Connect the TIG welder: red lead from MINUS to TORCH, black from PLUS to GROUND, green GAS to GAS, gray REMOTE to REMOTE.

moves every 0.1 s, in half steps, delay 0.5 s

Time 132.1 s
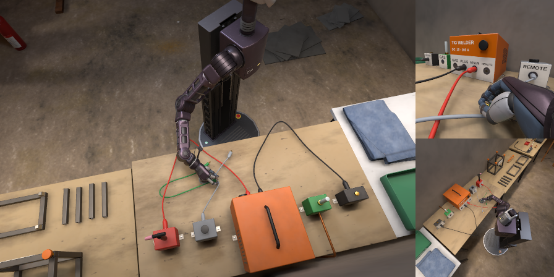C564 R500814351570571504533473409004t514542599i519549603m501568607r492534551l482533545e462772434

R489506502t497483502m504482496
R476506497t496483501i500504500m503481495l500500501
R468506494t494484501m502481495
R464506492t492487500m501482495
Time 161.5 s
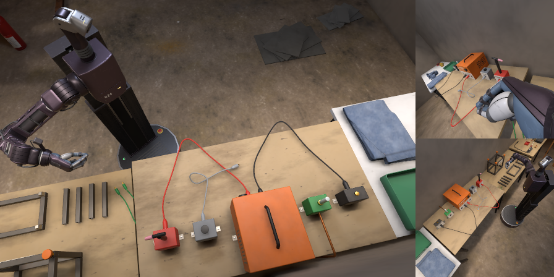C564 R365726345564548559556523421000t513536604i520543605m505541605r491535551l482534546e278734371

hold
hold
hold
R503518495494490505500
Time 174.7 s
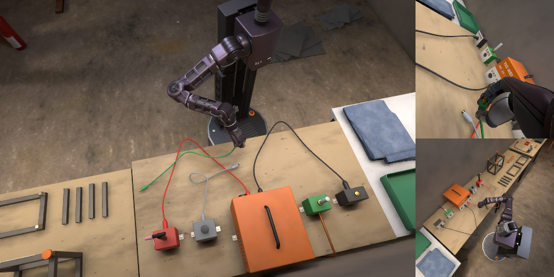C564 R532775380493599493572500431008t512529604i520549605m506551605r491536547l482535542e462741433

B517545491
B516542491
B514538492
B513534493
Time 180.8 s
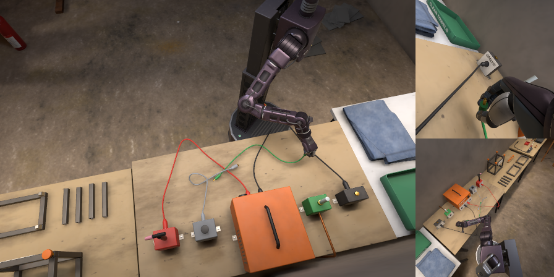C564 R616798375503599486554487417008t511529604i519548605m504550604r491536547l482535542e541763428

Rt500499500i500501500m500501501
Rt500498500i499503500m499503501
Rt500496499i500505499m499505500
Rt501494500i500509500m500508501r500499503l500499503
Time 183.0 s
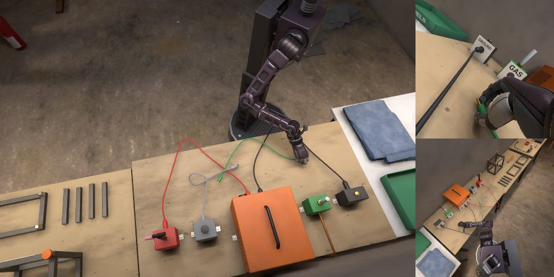C564 R613813372522597487533480408021t513523604i519557605m505556605r491534556l482532550e543774444

R491506502499524460500t500499501
R491506502498522462500
R494506502497518470500
Rt499498500
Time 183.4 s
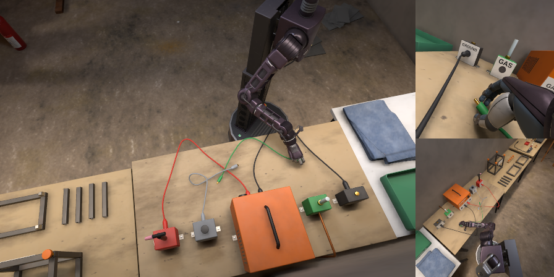C564 R611813372545588483514475404023t513522604i520557605m505558605r491534556l482532550e544778454

hold
Rt498497500
hold
R503502500
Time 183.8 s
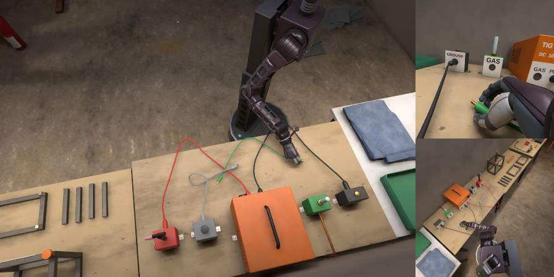C564 R610814372563573475493474404023t513522605i520557605m505558605r491534556l482532550e548781462

R499504501501508501500
R496506501500516503500t498503500i500496500m500495500
R496508501t498504500
R499510501i500496500m500495500
Rt497503500i500496500m500495500
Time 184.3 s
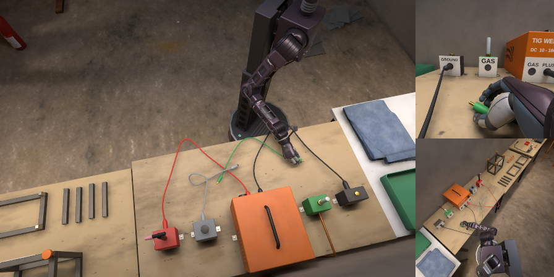C564 R609814372566570473489474404023t514522604i520557605m505558605r491534556l482532550e549782464

Rt497503500i500496500m500495500
Ri500495500m500495500
Rt496500500i500499500m500498500
R503506500501500501500t497509497i499495498m499494497r500500499l501501499
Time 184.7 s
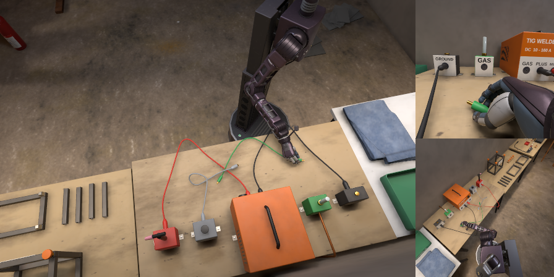C564 R608814373563571468482474405015t516525604i520553605m505553605r491534556l482532550e554784467

R503496500t498518494i499491497m499490496r500500497l501500498
R503476500t499523491i498488496m499487494
R502450493510494502500l501500498
R502426482522484504500t500516495i499492497m499492496r500500498l501500498
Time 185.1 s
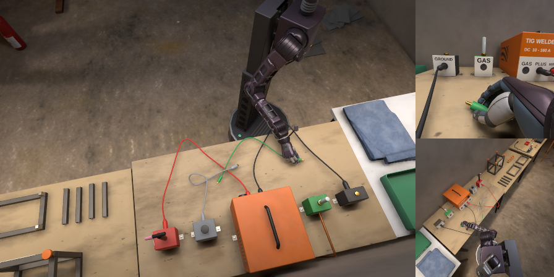C564 R608814372563571468482473405012t516526605i520551606m506551606r491534556l482532550e554784467

R503422470535472506500m499492496r500500498
R503436465548464508500t500518494i499492497m499491496r500500498l500500498
R505452461555462507500t500521492i498491496m500490495r500500498l500500498
R505460461559462509500t501523491i498490496m500489495r500500498
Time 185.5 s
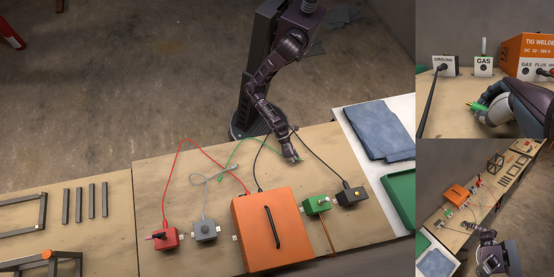C564 R608811372563571470482475405009t515527604i519549605m506549605r491534553l483533548e552783467

R507460459558464508500r500500498l500500498
R507460456559468506500r500501498l500501498
R504464456555490505500
R502478460547520504500
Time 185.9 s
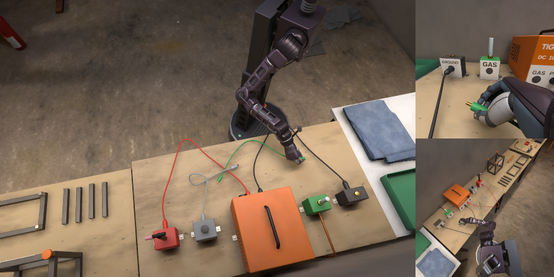C564 R608800368563577498500497400010t515527605i520549605m505549605r492534551l483533546e540774449

R500494470534546505500t501520492i498492497m498490495r500501499l500501499
R500506479525560504500t500518494i498493498m499491496
R500510482520566504500t501520492i498492497m499490495r500501499
R501512483518568502500t500517494m500491496l500501500
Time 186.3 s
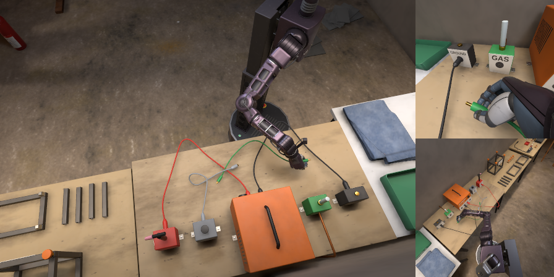C564 R609792360555571543520539410009t514527605i520548605m506549605r492535549l482534544e540751417

R502512482517568501500t500516494i499493497
R502512482517568498500
R501512483517568495500i499493498
R501512486517566493500
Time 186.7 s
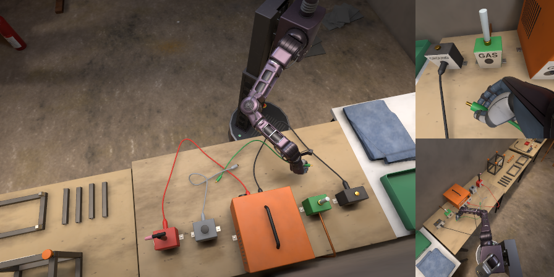C564 R609792355565565538494555417010t514527605i519549605m505549606r492535548l482534543e542749414

R502512485516566491500e518520502
R504514483515566490500
R506520468512564489500
R512534447509560492500
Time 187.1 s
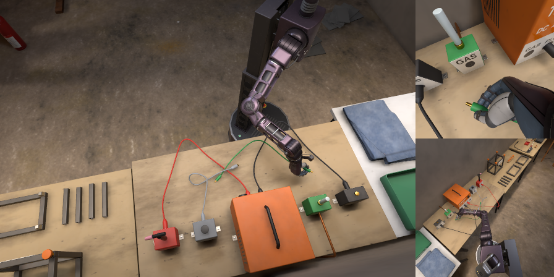C564 R609794350578562511457565437010t514527605i519549605m506549606r492536547l482535543e544752415

R517538434506548495500
R518536439503534497500t501519493i499491497m499490495
R512526457500518500500t501522492i499490496m499489495
R505512479500508500500t501524491i498489496m499488494
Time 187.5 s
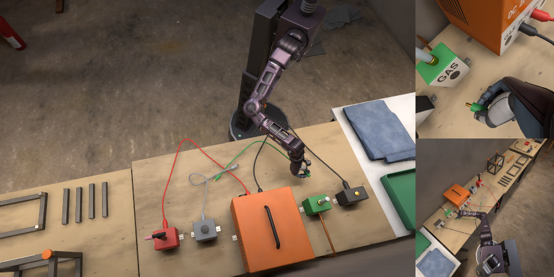C564 R610797345580557483441573465010t514527605i519549605m506549606r492536547l482535543e548757415

hold
Rt500517494i498493497m499491496
Rt501518494
R501500501
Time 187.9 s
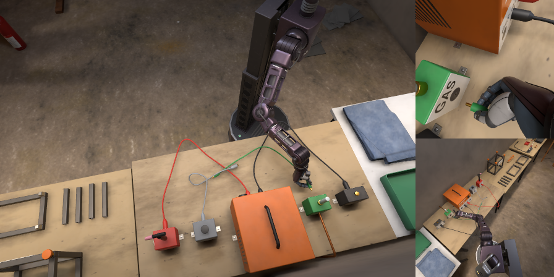C564 R612803334576556466437575482010t514527605i520548605m506549606r492536547l482535543e558760413

hold
R502498496500504500500
R503498489503510500500
R505498482504512502500
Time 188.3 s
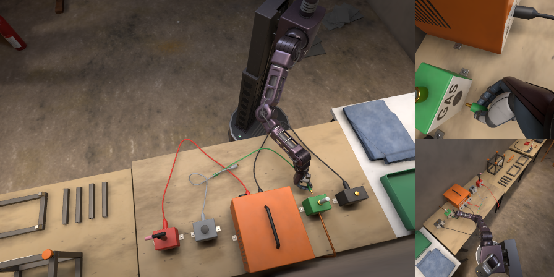C564 R612804332575556465436575483010t514527605i519548605m506550606r492536547l482535543e562760411

R505498479
R504498480501504501500
R504498483
R503498489
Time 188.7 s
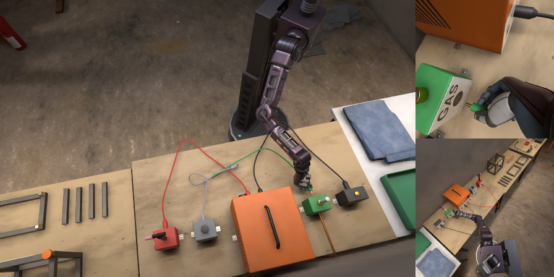C564 R613804332575556464436575484010t514526605i519548605m506550606r492536547l482535543e562760411

hold
hold
Rt501520493i499491497m498489495
Rt501518494i499492498m499490496
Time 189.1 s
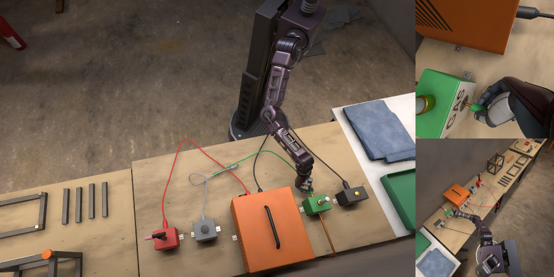C564 R613804327573557461435575489010t514526605i519548605m506549606r492536547l482535543e567759409

Rt501522492i499491497m499489495
R503498495t503532485i497486494m499484492
R505496488t505541476i496480490m498479487
R508496485t507544471i495478488m497476485
R511496485t508545469i496477487
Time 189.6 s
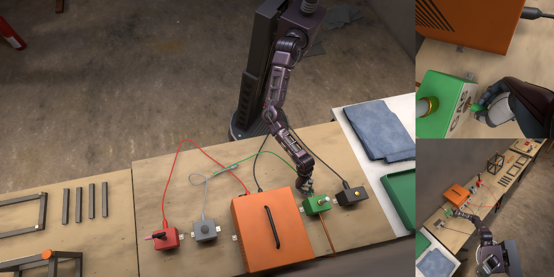C564 R613804326573557461435575489010t513526605i520548605m506549606r492536547l482535543e569758408

R512496487m498475484
R515496484i495477488
R515496481
R517498480
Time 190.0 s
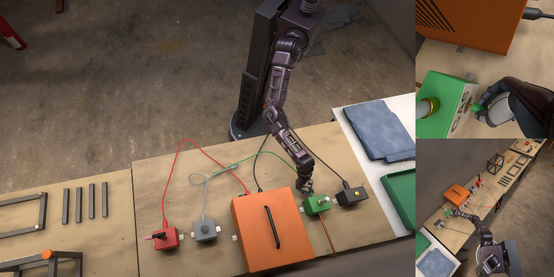C564 R613804326572557461435575489008t513527605i519548605m506549606r492536547l482535543e570758407

hold
R512498489
R512500489
hold
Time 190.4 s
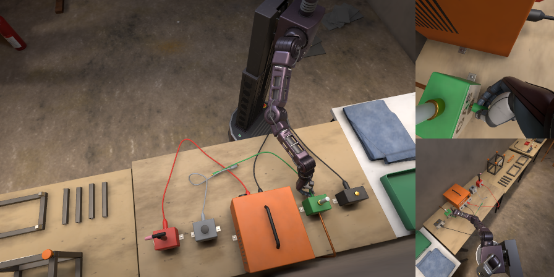C564 R614804324572557461435575489007t512529604i519547605m505550606r492536547l482535543e572757406

hold
R509498492
R507498496
R504498499500500500500
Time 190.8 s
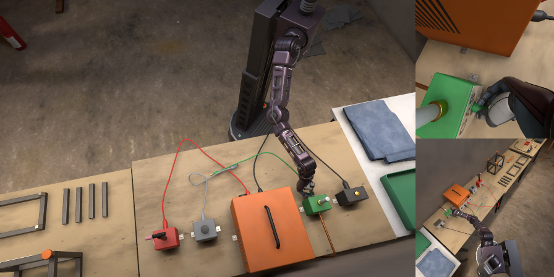C564 R614804323572558461434575489007t511529604i520547605m505550606r492536547l482535543e574756405

R501498501t508544471m499475485
R503498503t506536480i497484492m499481489r500500501l500500501
Rt502513495i499498498m500494496r500497503l500499502
Rt501497500i501507500m500505499r500499504l501498506
R503498503t502494500i504508500m500506499r500499504l500498504
Ri502507500m500505499r500500503l500499503
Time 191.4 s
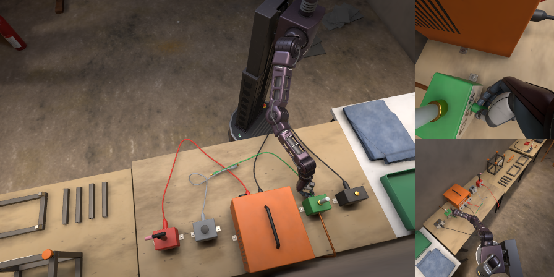C564 R614804323572558461435575489007t512529604i520547605m505550606r492536547l482535543e573756405

Rl500499503
Ri501500500m500501500r500500502l500500504
Rt500497500i500502500m500502500l500500504
R497496505r500500502l500500503
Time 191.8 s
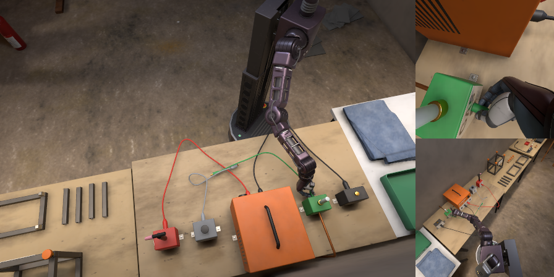C564 R614804323572558461435575489013t512527604i519551605m505553606r492534551l482534547e572757406

R491492508
R478478514
R466462522500498500500
R454444530499490501500l500500499e420478507
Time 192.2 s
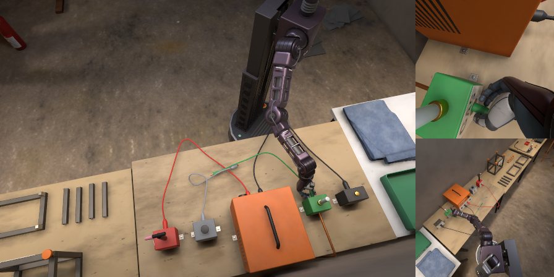C564 R614804323572558461435575489021t513523604i520557605m505557605r492534553l482533550e572756406

R451438538500476503500e404454503
R454452544502456506500l500500498e402434499
R458474549502440509500i500501500e421438501
R462490550502432511500t500506499i500498500m500497499l500500498
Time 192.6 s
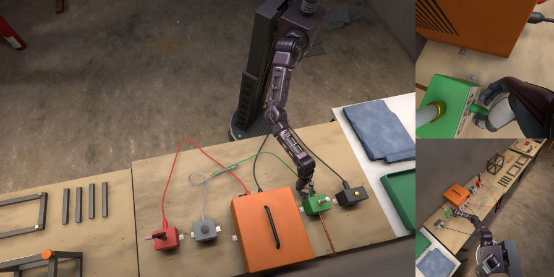C564 R612802324572558461434575490026t513520604i520558605m505558605r492534555l482533553e567757407

R463494552501430510500t500501500m500499500l500500499
R464494550501430510500t500509498i499496499m500496499r500500499l500500499
R464494550499430511500t500498500i500501500m500501500r499500500
R464492550497430511500t500507499i500497500m500497500r500500499e464460505
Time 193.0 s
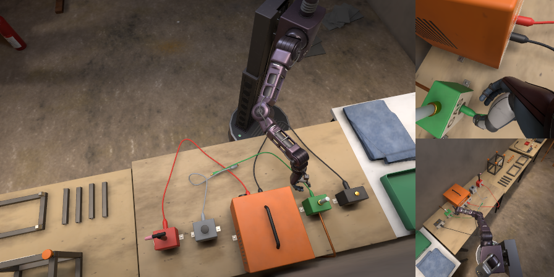C564 R604793330575559471435574481026t513520604i520559605m505558605r492534555l482533552e553750407

R467494551495432512500t500496501i501501501m500502501r500500501e467458505
R470494545493434517500
R472494541492436524500e483462499
R476496530485442532500i500501500e489454491
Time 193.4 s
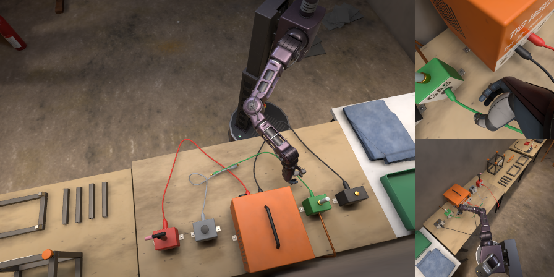C564 R596792342575565510447569452018t513525603i519556604m505556604r492534555l482533550e542741410

R480498523481446539500
R485500516475450541500
R487500512471454539500
R488500511467454538500
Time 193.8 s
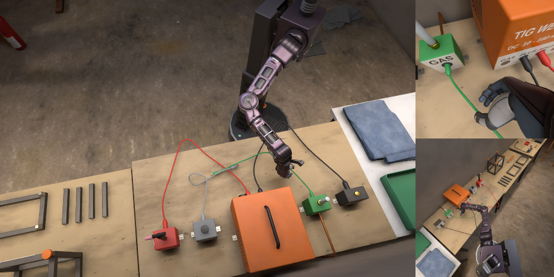C564 R590791350562571534464564432020t513524604i520556605m505556605r492534555l482533550e537735410

R488500511462454536500
R487502512460452533500
R487502512460452527500
R487504512459452523500
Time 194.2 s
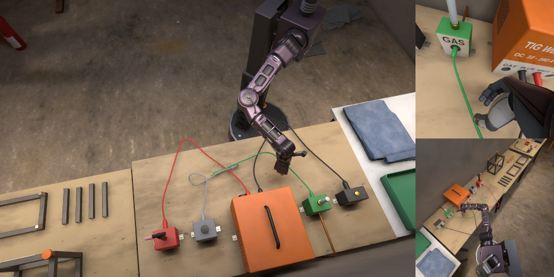C564 R585791355530586542479549415023t513522604i520557605m505557605r492534556l482533550e535728410

R487504512456450520500
R485504513456450517500e462546566
R485504513457450514500e463556579
R485504513458450510500e467554583
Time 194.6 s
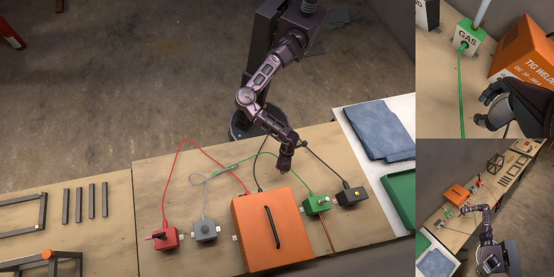C564 R581792356494598521501521402023t513522604i520557605m505557605r492534556l482533550e531730414

R484504512460452509500e470540580
R487504509467458505500e476530569
R488504508474466504500e484526557
R496502504484480501500
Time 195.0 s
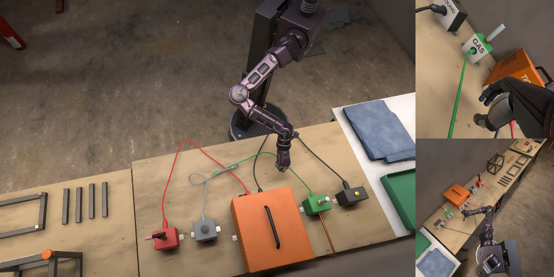C564 R578793357481598493528499404023t513522604i520557605m505557605r492534556l482533550e526735422

hold
hold
hold
hold
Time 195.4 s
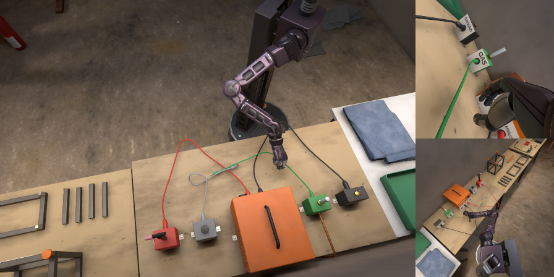C564 R574793358483590461558477422023t513522604i520557605m505557605r492534556l482533550e519745439

R501500501 B500500499
B500496491
B498490476
B497482457
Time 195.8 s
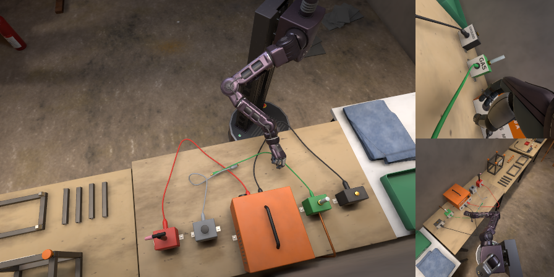C564 R574793358485588455563474427023t513522604i520557605m505557605r492534556l482533550e519746441

B495477443
B495473433
B494471430
B494472432
B495475438
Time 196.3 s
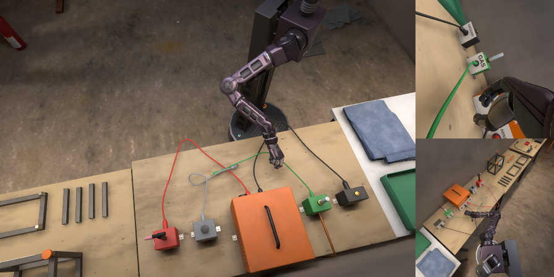C564 R569793358484588456561474425023t513522604i520557605m505557605r492534556l482533550e516746442

B496480450
B498487466
B499494485
hold
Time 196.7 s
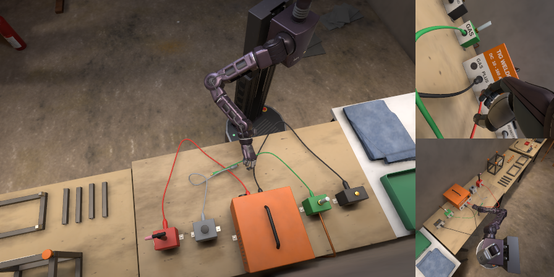C564 R528793358476588460544474414023t513522604i520557605m505557605r492534556l482533550e491746453

hold
hold
hold
hold
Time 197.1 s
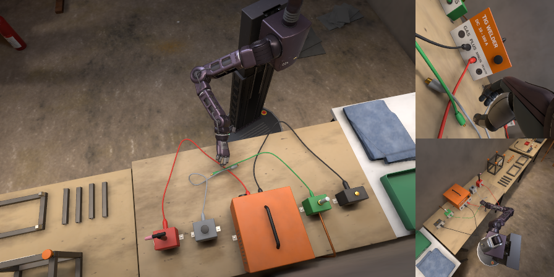C564 R503793363471589464533474409023t513522604i520557605m505557605r492534556l482533550e481746460

hold
hold
R487510488498502504500t500504500i500495500m500495500
R469524474498504510500
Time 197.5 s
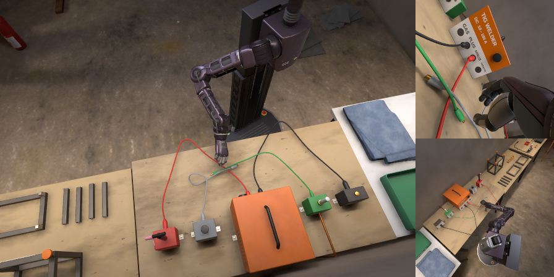C564 R504793363471588464533474409023t513522604i520557605m505557605r492534556l482533550e481746460

R447540456495506515500t500504500i500495500m500495500
R438550448493506519500t500503500i500495500m500495500
R442562453495504518500t500503500
R458572465496504514500t500503500
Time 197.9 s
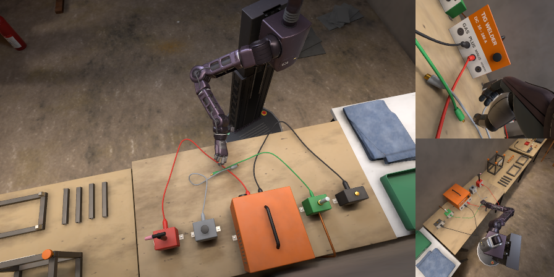C564 R504793363471588464533474409023t513522604i520557605m505557605r492534556l482533550e482746460

R480568480t499500500
R495556494t500502499i499498499m500498499r500500499
R503532500t500499500i500501500m500501500
Rt500495500i500506500m500506500
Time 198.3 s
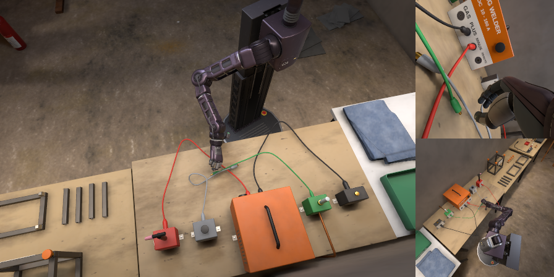C564 R493801355461584462532474409011t513526604i520551605m505551605r492534556l482533550e485752454

R503502500t500492501i500510501m500510501r500500501
Rt500492501i500509500m500508500r500500501
Rt500492501m500505500
Rt500492501
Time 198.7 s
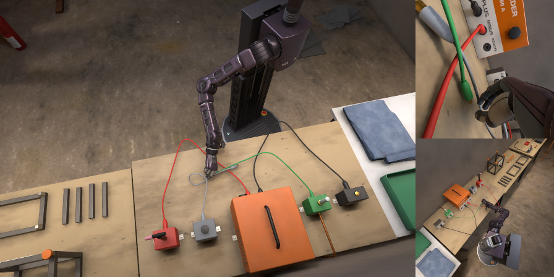C564 R489813352457582462532474409007t513529604i520548605m505548605r492534555l482533550e491759451

Rt501492501
R501500501t501492501
R512500505
R526502509t502493501
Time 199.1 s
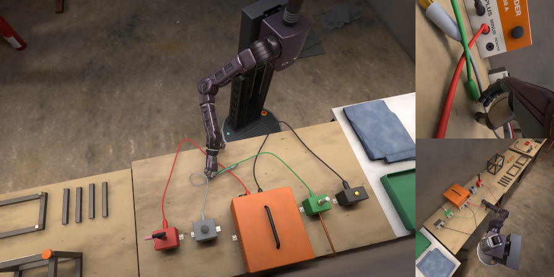C564 R489814352457582462532474409020t512524604i520557605m505557605r492534556l482533550e491760451

R542502511
R549502513t504496500
R549502513t506498500
R543502512
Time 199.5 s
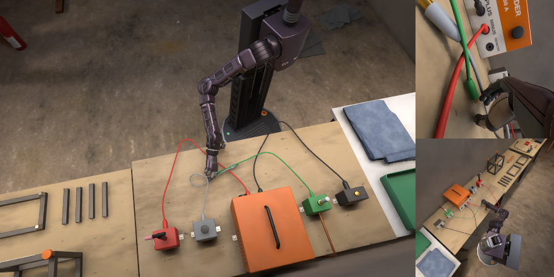C564 R489814351457582462532474409025t511521604i520559605m505559605r492534556l482533550e491760451

R529502506t506500501
Rt506500501
R506502500500500500500t507501501
Rt507502500
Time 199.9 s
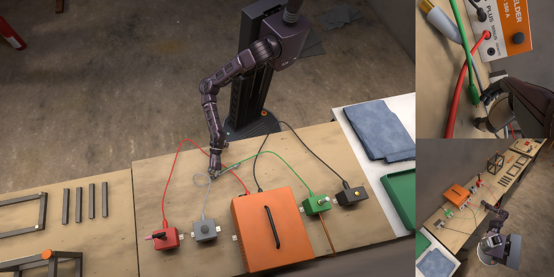C564 R495813353457582462532474409029t509517605i520559605m505559605r492534556l482533550e493762453

Rt507502500
R508506503t503507500i500496500m500495500
R518508505t502506500
R522508507t502506500i500496500m500495500
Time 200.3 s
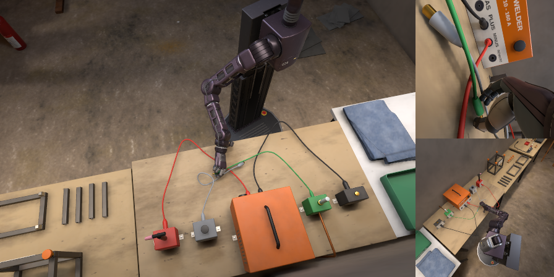C564 R500813355457582462532474409029t510517605i520559605m505559605r492534556l482533550e495765455

Rt503505500i500496500m500495500
Rt503504500i500496500m500495500
Rt503504500i500496500m500495500
Rt503501500i500495500m500499500
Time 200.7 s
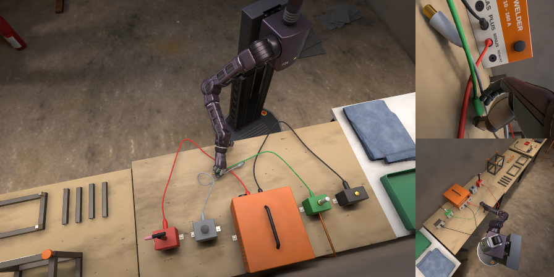C564 R501814355456582462532475409024t510521605i520557605m505556605r492534556l482533550e495765455

R503500500t503502500i500499500m500498499
R503486500t504511497i499495498m500494497r500500499
R503464500t505519494i499491497m499490496r500500497l501501498
R509430498500496503500t504520493i499490497m499490496e462454488
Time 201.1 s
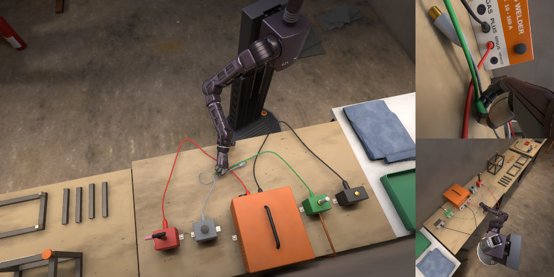C564 R503814356456581462532474409013t510526604i520553605m505551606r492534556l482533550e496766456

R520408493504492504500t503516495i499492498m500492497e450434474
R548398482514480509500i498492497r500500498l500500498
R574404472522470513500r500500498
R598416463527458519500t503517494m499492496r500500498l500500498
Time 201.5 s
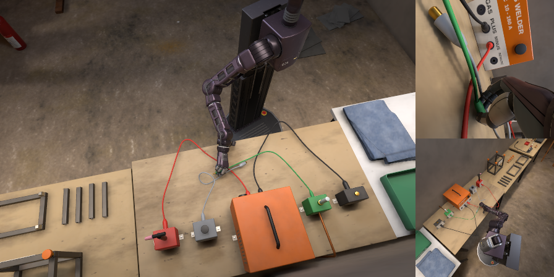C564 R503814356457582462532474409012t511526604i520551606m505550605r492534556l482533550e496766456

R609432460527456521500t503520493i498491497m499491496r500500498l500500498
R595452469523460520500t503522491i498490496m499490495r500500498
R575470482517468517500t503523491i498489496m499489495r500500498l500501498
R561482494512472513500t503522491r500501498
